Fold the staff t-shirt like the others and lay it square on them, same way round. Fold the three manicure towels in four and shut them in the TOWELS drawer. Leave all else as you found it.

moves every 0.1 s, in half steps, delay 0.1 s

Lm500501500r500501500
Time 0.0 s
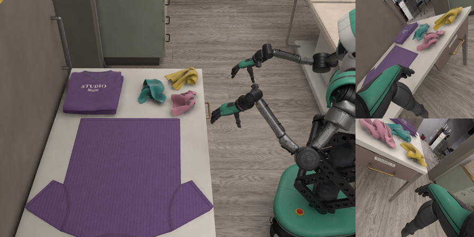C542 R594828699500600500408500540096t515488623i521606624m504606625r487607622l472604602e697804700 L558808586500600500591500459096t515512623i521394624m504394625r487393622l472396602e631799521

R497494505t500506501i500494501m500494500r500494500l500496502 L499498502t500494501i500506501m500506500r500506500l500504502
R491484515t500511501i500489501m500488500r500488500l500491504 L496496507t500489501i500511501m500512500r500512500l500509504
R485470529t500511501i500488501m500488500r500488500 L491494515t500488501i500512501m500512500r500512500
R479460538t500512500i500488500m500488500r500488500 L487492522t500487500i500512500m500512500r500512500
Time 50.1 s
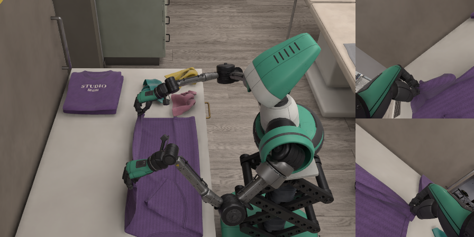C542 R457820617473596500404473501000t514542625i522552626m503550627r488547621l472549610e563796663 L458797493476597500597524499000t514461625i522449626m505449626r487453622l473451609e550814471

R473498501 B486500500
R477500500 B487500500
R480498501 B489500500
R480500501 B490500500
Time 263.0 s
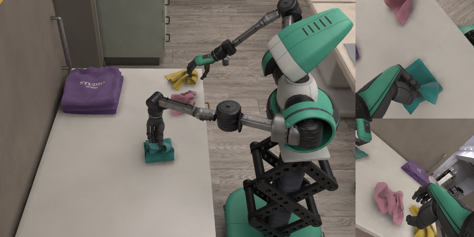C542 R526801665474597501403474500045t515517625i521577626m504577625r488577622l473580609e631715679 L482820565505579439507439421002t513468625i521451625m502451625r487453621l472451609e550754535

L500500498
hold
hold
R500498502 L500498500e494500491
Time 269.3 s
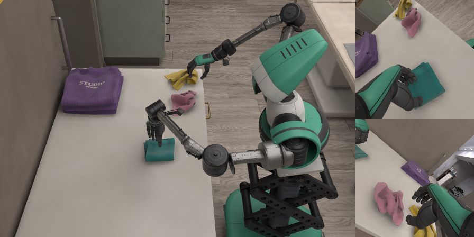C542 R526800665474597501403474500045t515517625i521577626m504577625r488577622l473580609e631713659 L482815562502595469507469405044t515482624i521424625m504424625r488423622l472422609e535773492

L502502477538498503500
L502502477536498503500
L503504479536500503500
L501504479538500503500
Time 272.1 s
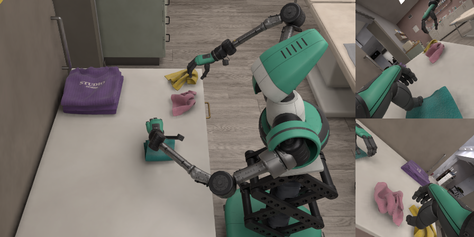C542 R526800665474597501403474500045t515517625i521577626m504577625r488577622l473580609e631713659 L480823587496588546507547412044t515482624i521424625m504424625r488423622l472422609e543798488

L498472517
L502470514
L500476508
L501486504
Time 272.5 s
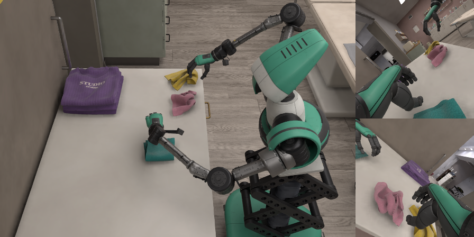C542 R526800665474597501403474500045t515517625i521577626m504577625r488577622l473580609e631713659 L480819591496588546507547412044t515482624i521424625m504424625r488423622l472422609e541796490

L500496500
hold
hold
hold
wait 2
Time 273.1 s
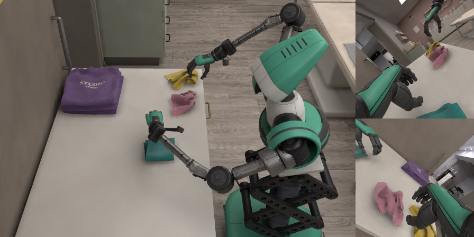C542 R526800665474597501403474500045t515517625i521577626m504577625r488577622l473580609e631713659 L480817591496588547507547412044t515482624i521424625m504424625r488423622l472422609e541795490

Re502504501
hold
Re505506503
hold
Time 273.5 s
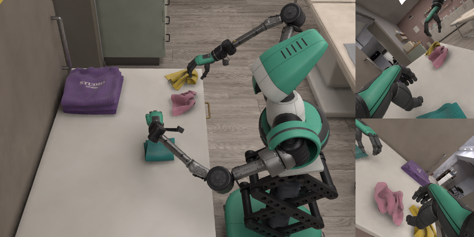C542 R526800665474596501403474500045t515517625i521577626m504577625r488577622l473580609e631714660 L480817591496588547507547412044t515482624i521424625m504424625r488423622l472422609e541795490

R502500500e503504503
R502500500500500498500e503504503
Re503504503
hold
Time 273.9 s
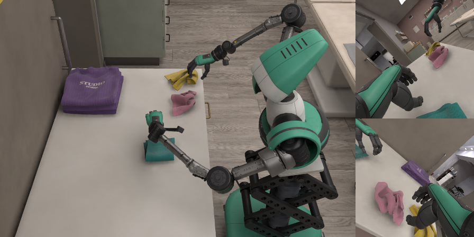C542 R526800665474597501403474500045t515517625i521577626m504577625r488577622l473580609e632715660 L480817591496588547507547412044t515482624i521424625m504424625r488423622l472422609e541795490

hold
R500500500e503506505
Re506508507
R500500502
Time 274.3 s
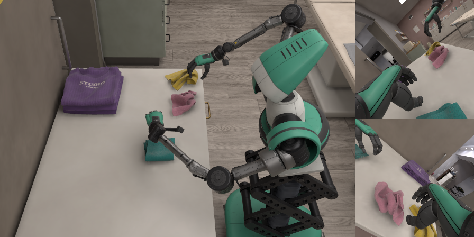C542 R526800665474597500403474500045t515517625i521577626m504577625r488577622l473580609e632716661 L480817591496588547507547412044t515482624i521424625m504424625r488423622l472422609e541795490

Re505506503
Re505506503
hold
hold
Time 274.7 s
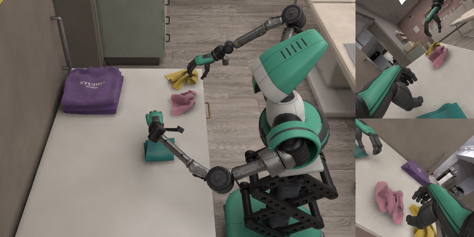C542 R526800665474597500403474500045t515517625i521577626m504577625r488577622l473580609e633717662 L480817591496588547507547412044t515482624i521424625m504424625r488423622l472422609e541795490

hold
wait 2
Re494490493
hold
R500498500
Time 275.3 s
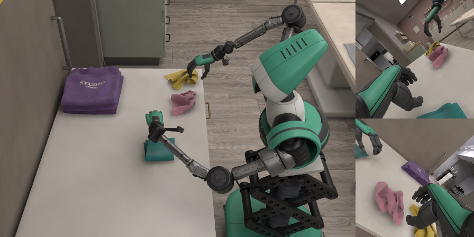C542 R526801665474597500403474500045t515517625i521577626m504577625r488577622l473580609e633716661 L480817591496588546507547412044t515482624i521424625m504424625r488423622l472422609e541795490

hold
Re495492495
hold
hold
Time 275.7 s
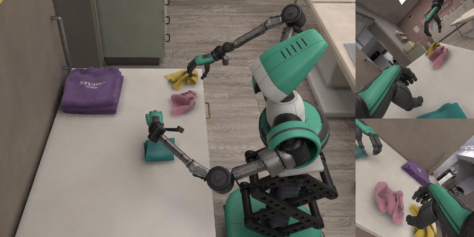C542 R526800665474597500403474500045t515517625i521577626m504577625r488577622l473580609e632715661 L480817591496588546507547412044t515482624i521424625m504424625r488423622l472422609e541795490

hold
R500498498e497494495
Re494492493
hold
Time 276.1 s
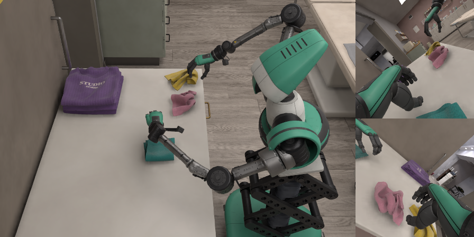C542 R526800665474597500403474500045t515517625i521577626m504577625r488577622l473580609e631714660 L480817591496588547507547412044t515482624i521424625m504424625r488423622l472422609e541795490

R500500500500500502500e497496497
Re497494495
R506500509t500502500i500498500r500498500l500497500 L500496500
R518502522500500502500t500509499i500495500m500498500 L500492498498500499500
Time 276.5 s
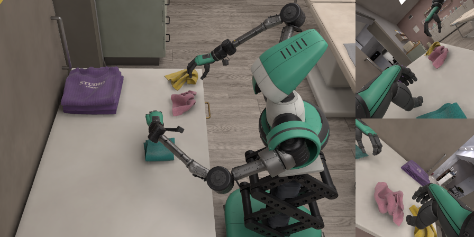C542 R526801665474597501403474500045t515517625i521577626m504577625r488577622l473580609e630713659 L480817591496588547507547412044t515482624i521424625m504424625r488423622l472422609e541796490

R534508537500500506500t500503500i500498500m500499500 L501488498493500498500
R551516553500500508500m500498500 L501482496491500498500
R561524559500500508500t500497500 L501478496490500501500
R560528555500502508500 L502480491489500499500
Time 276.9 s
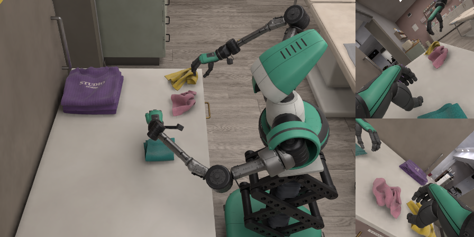C542 R533802673470595501405470500038t515521624i521574626m504575625r488575622l473577609e637717659 L480815591497590543507543410044t515482624i521424625m504424625r488423622l472422609e540793490

R556532541500502508500 L501480489489500499500
R552534526500500508500 L499482490489498499500
R547534513501500510500 L501484489489496499500
R539534498499498513500e539538498 L503486489491490498500
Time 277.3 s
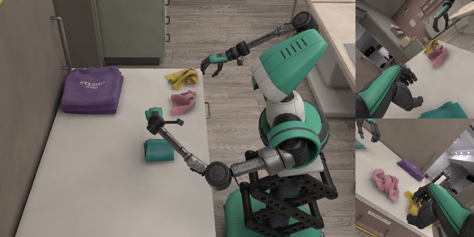C542 R545809682463593501407463501040t515519624i521574626m504574625r488575622l473577609e648726660 L480811588497593536508536407044t515482624i521424625m504424625r488423622l472422609e538788490

R535534493500498515500e512510499 L504488491493486498500
R537536492500500516500e502502500 L501488489495482497500
R547548492501502518500e518526499 L502488485493478498500
R556562486502500522500e532550504 L503486481489474497500
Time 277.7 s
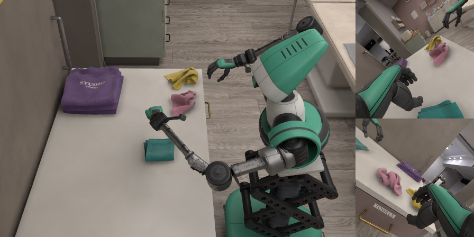C542 R552816681453588500412453501040t515519624i521574626m504574625r488575622l473577609e653731659 L480809586495595530518530406044t515482624i521424625m504424625r488423622l472422609e538785486

R557570481500498525500e515548517 L507484480489472497500
R553572482500498525500e488540534 L507484480489472497500
R540570488500500525500e467540550 L505492478489472497500
R527566491500500525500e457550558 L504494476489472497500
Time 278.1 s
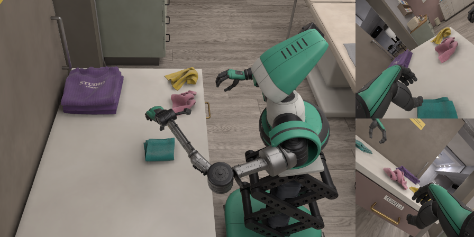C542 R563830678437578501422437501040t515519624i521574626m504574625r488575622l473577609e656741663 L481806581492597521537522410044t515482624i521424625m504424625r488423622l472422609e539780480

R515562492499500527500e453566558 L504498476490470494500
R504552491499498529500 L505496478492468492500
R498542490500498525500 L503498481494472493500
R493528489501498518500e436544541 L502498483495478495500
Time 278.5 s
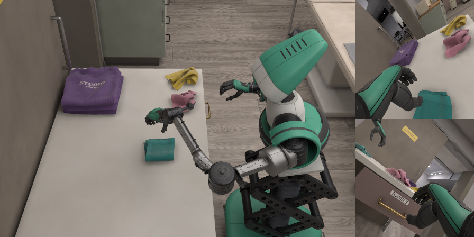C542 R567842677423563501437423501040t515519624i521574626m504574625r488575622l473577609e647754674 L482805576492599512557514419044t515482624i521424625m504424625r488423622l472422609e539776477

R493524487500498516500e367528561 L502500485495480495500
R491536480497500521500e329556558 L499500482494476493500
R485548473497502528500 L501502479492472494500
R483542473498502525500 L503500479492472494500
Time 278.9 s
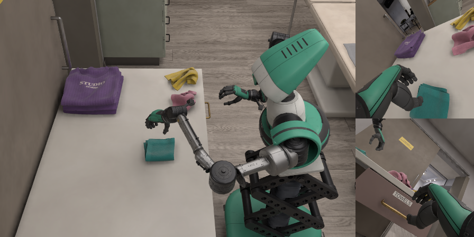C542 R565848674414551500449414500040t515519624i521574626m504574625r488575622l473577609e624765685 L482805572494600507571509430044t515482624i521424625m504424625r488423622l472422609e540773476

R486530479499502521500 L502496483495478495500
R492516485499500513500 L503498489497488497500
R496506493
hold
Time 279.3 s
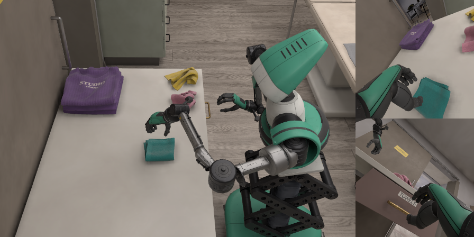C542 R562855670407538501463407501040t515519624i521574626m504574625r488575622l473577609e603781685 L483805568497600503581504442044t515482624i521424625m504424625r488423622l472422609e539772476

hold
R500500500
R495502497
R493504496e502504500
R491506496e502504500
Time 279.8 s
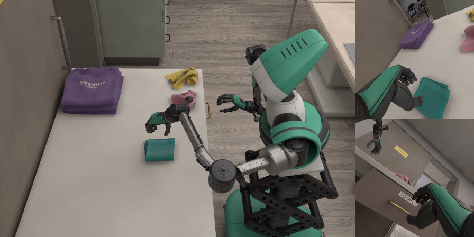C542 R561855670407538501462407501040t515519624i521574626m504574625r488575622l473577609e602782684 L483805568497600502581504442044t515482624i521424625m504424625r488423622l472422609e539772476

R491504496e502504500
R491504496e498506499
R491504496e500504498 Le500492498
R491504496
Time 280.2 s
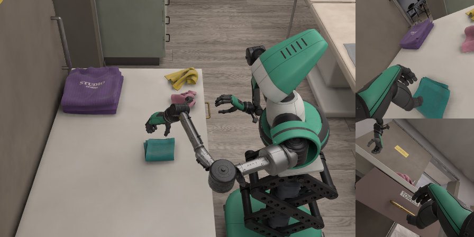C542 R559856669407538501462407501040t515519624i521574626m504574625r488575622l473577609e602782684 L483805568497600502581504442044t515482624i521424625m504424625r488423622l472422609e539772476

R491504496
R491504496
R489504497
R489504497
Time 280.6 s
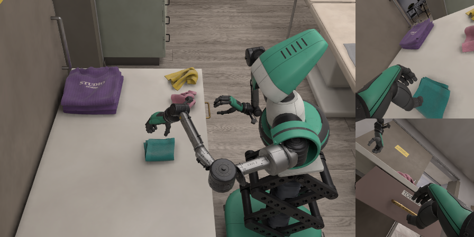C542 R557858668407538501462407501040t515519624i521574626m504574625r488575622l473577609e602783684 L483805568497600502581504442044t515482624i521424625m504424625r488423622l472422609e539771475

R491504496e504504499
R491504498e508504500
R491504498502502500500
R489504499
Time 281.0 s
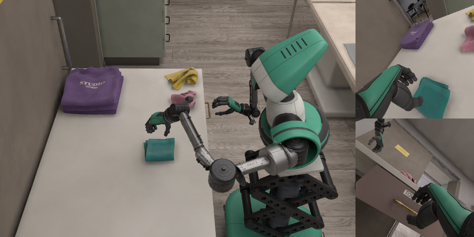C542 R555858668407538501462407501040t515519624i521574626m504574625r488575622l473577609e602784684 L483805568497600502581504442044t515482624i521424625m504424625r488423622l472422609e539771475

R489502499
R489502499
R489502499
R489502499
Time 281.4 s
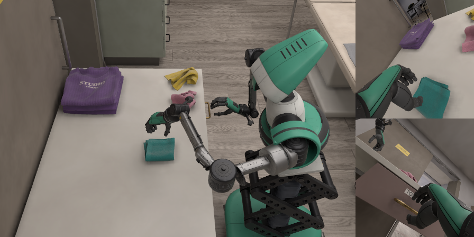C542 R553859667407538502462407500040t515519624i521574626m504574625r488575622l473577609e602785684 L483805568497600502581504442044t515482624i521424625m504424625r488423622l472422609e539771475

R489502499
R489504499e504504499
R490504501e508504500
R490502501
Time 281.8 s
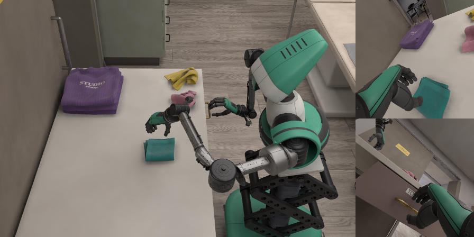C542 R550860667407538501462407500040t515519624i521574626m504574625r488575622l473577609e601786683 L483805568497600502581504442044t515482624i521424625m504424625r488423622l472422609e539771475

R490502501
R488502501
R488502501
R489500499
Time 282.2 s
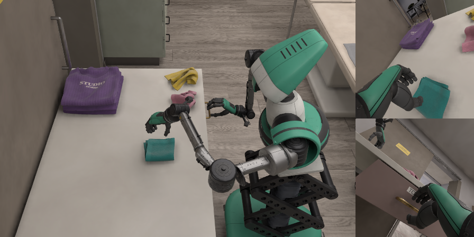C542 R548861667407538501462407500040t515519624i521574626m504574625r488575622l473577609e602786683 L483805568497600502581504442044t515482624i521424625m504424625r488423622l472422609e539771475

R490502501
R490502501
hold
hold
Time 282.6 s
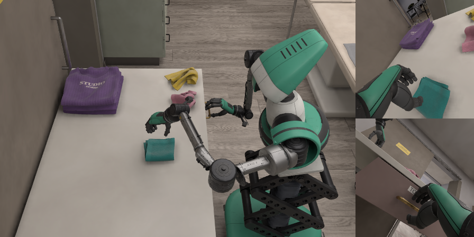C542 R545861668407538501462407500040t515519624i521574626m504574625r488575622l473577609e601787683 L483805568497600502581504442044t515482624i521424625m504424625r488423622l472422609e539771475

hold
Rt500504500i500495500m500496500r500496500l500497500
Rt500505500i500494500m500495500r500495500l500496500
Ri500494500m500495500r500495500l500496500
Rt500504500i500494500m500495500r500495500l500495500
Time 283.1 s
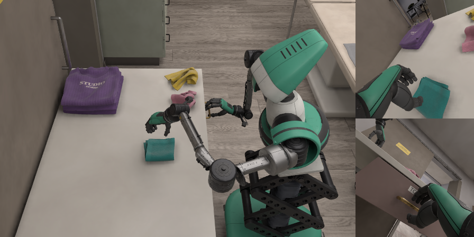C542 R545861667407538501462407500034t515522624i521570626m504571625r488572622l473574609e601787683 L483805568497600502581504442044t515482624i521424625m504424625r488423622l472422609e539771475

Rt500504500i500494500m500495500r500495500l500495500
Ri500494500m500495500r500495500l500495500
Rt500504500i500494500m500495500r500495500l500495500
Rt500504500i500494500m500495500r500495500l500495500
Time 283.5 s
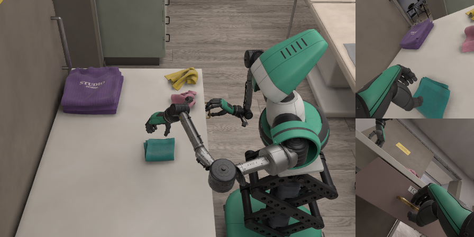C542 R545861667407538501462407500022t515526624i521563626m504565625r488566622l472568609e601787683 L483805568497600502581504442044t515482624i521424625m504424625r488423622l472422609e539771475

Rt500504500i500494500m500495500r500495500l500495500
Rt500504500i500493500m500495500r500495500l500494500
Rt500504500i500493499m500495500r500495500l500494500
Rt500504500m500495500r500495500l500494500
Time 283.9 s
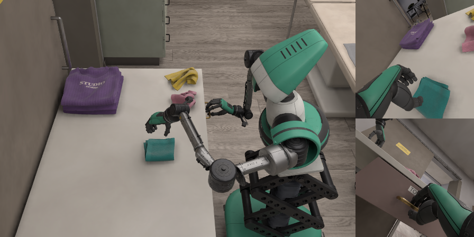C542 R545861667407538501462407500011t515531624i521556626m504559625r488560622l472562609e601787683 L483805568497600502581504442044t515482624i521424625m504424625r488423622l472422609e539771475

Rt500505500m500495500r500495500l500494500
Rt500505500i500499500m500495500r500495500l500495500
Rt500502500m500499500r500495500l500496500
Rt501517494i499490496m500497498r500493499l500495500
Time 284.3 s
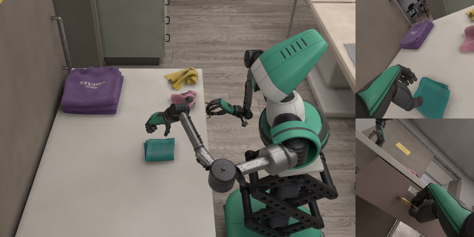C542 R545861667407538501462407500002t515535625i521552626m504553626r488554622l472554610e601787683 L483805568497600502581504442044t515482624i521424625m504424625r488423622l472422609e539771475

Rt504531484i498482491m501493495r500495497
Rt505538478i498478488m501491494r501492496l501497499
Ri498480489l502497499
Rt505537480i498480490m500493497r501494497l502496498
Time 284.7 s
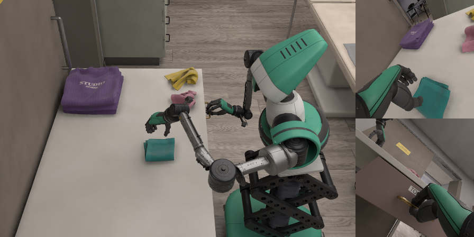C542 R545861667407538502462407500000t516538623i521549624m505550623r487551622l472551610e601787683 L483805568497600502581504442044t515482624i521424625m504424625r488423622l472422609e539771475

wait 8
Rm501496497r502494497
hold
hold
hold
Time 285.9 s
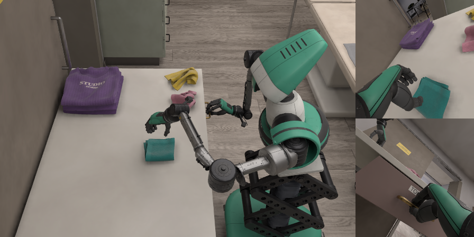C542 R545862668407538502462407499000t516538623i521549625m505549623r488551622l472551609e601787683 L483805568497600502581504442044t515482624i521424625m504424625r488423622l472422609e539771475

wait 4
Rt505537479m500493496r500495498l501498499
R510496499
R515496500
R520496499
R527496499
R533496500
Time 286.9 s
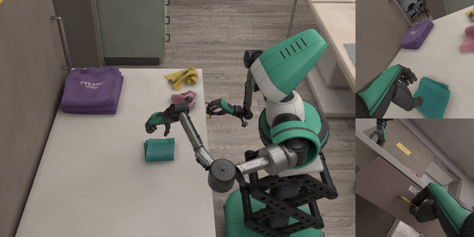C542 R546862667407538502462407499000t516538623i521549625m505549623r487551622l472551609e601787683 L483805568497600502581504442044t515482624i521424625m504424625r488423622l472422609e539771475

R539496500
R543496499
R548496500
R551496499
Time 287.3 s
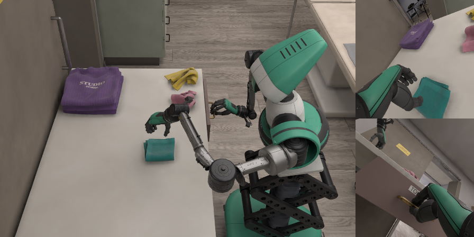C542 R552862667407538502462407499000t516538623i521549625m505549623r487551622l472551609e602787683 L483805568497600502581504442044t515482624i521424625m504424625r488423622l472422609e539771475

R556496500
R558496500
R558496500
R558496500496500501500
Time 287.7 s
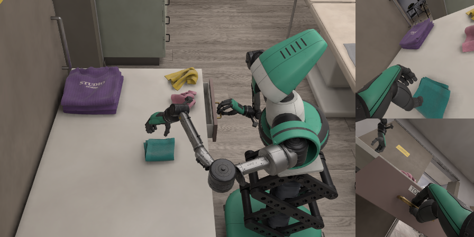C542 R561862667407538502462407499000t516538623i521549625m505549623r487551622l472552609e604788683 L483805568497600502581504442044t515482624i521424625m504424625r488423622l472422609e539771475

R560498499
R562498499
R560496501498500499500
R558496502498502499500
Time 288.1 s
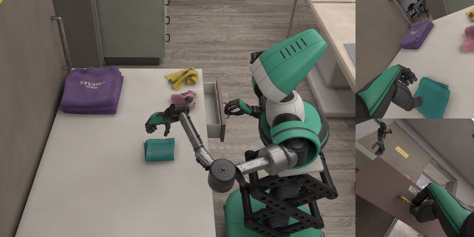C542 R571862667407537502463407499000t516539623i521549625m505549624r487551622l472552609e611789683 L483805568497600502581504442044t515482624i521424625m504424625r488423622l472422609e539771475

R558496502
R560496501
R558496502
R552496503
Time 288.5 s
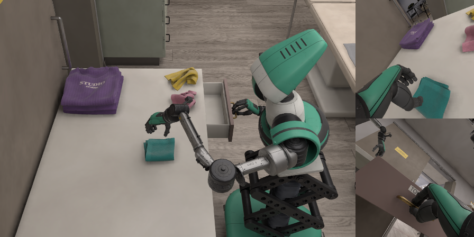C542 R581862667407538502462407500000t516539623i521549625m505549624r487551622l472552609e620789682 L483805568497600502581504442044t515482624i521424625m504424625r488423622l472422609e539771475

R546496503
R540496502
R532494504
R521494503
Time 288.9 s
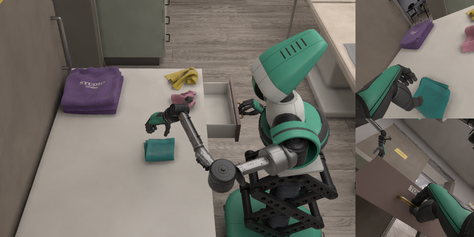C542 R589862667407537501463407500000t516539623i521549625m505549624r487551622l472552609e628788680 L483805568497600502581504442044t515482624i521424625m504424625r488423622l472422609e539771475

hold
R507496502500500500500
hold
L502498500
R509494504e508494500
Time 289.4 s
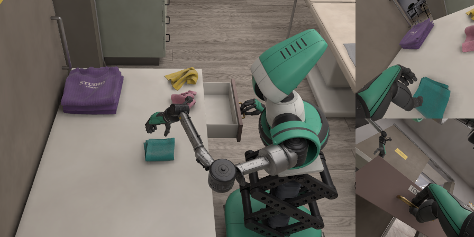C542 R591862667407538501462407499000t516539623i521549625m505548623r487551622l472552609e630788680 L483805568497600502581504442044t515482624i521424625m504424625r488423622l472422609e539771475

R513494503e512494499
R519496503e512496497
R521496503e510494498
R521494503e512496497
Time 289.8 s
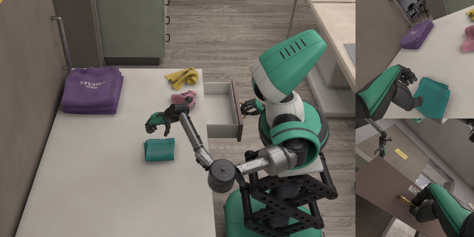C542 R591862667407538501462407499000t516539623i521549625m505548623r487551622l472552609e631788680 L483805568497600502581504442044t515482624i521424625m504424625r488423622l472422609e539771475

R519494503e512496497
R519494503e512496497
R521494503e512496497
R521494503e512496497
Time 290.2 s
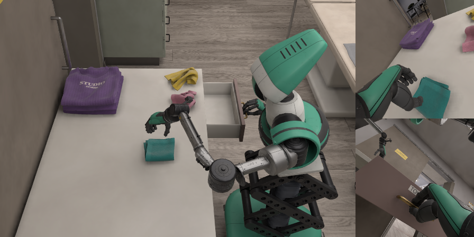C542 R594862667407538501462407499000t516538623i521549625m505548623r487551622l472552609e634788679 L483805568497600502581504442044t515482624i521424625m504424625r488423622l472422609e539771475

R521494503
R521494503
R521494503
R521494503e515494494
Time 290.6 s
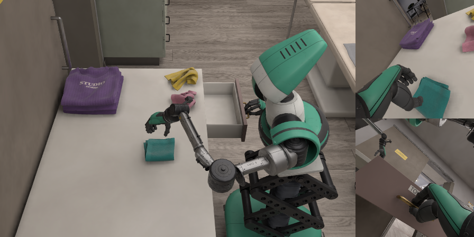C542 R597862667407538501462407499000t516538623i521549625m505548623r487551622l472552609e636788678 L483805568497600502581504442044t515482624i521424625m504424625r488423622l472422609e539771475

R521494503
R521494503
R521494503
R519494503e512494497
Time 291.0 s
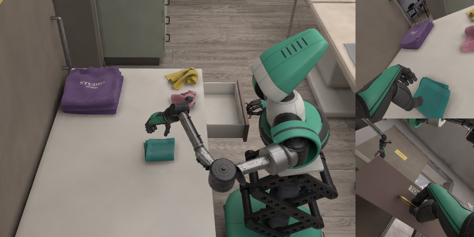C542 R599862667407537501463407499000t516538623i521549625m505548623r487551622l472551609e638788677 L483805568497600502581504442044t515482624i521424625m504424625r488423622l472422609e539771475

R519494503e514492497
R521494503e515494494
R521494503
R521494503
